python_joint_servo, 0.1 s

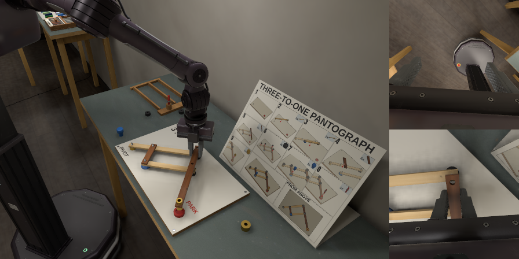R joints 90 115 -132 71 -49 13 41, 79 -702 59, 0 0 -100, 16 -99 0, 19. L joints -30 130 34 116 -72 29 142, 429 291 355, 0 0 -100, 0 -100 0, 110. Torso joints 891. Base. Camera -608 -983 704, 74 31 -60, 38 -93 -1
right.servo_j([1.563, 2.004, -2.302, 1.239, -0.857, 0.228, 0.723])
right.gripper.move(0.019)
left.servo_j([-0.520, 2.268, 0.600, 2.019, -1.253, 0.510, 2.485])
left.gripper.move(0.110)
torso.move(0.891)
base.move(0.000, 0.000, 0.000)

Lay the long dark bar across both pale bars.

right.servo_j([1.544, 1.966, -2.292, 1.253, -0.895, 0.172, 0.765])
right.gripper.move(0.000)
left.servo_j([-0.522, 2.269, 0.600, 2.017, -1.252, 0.510, 2.484])
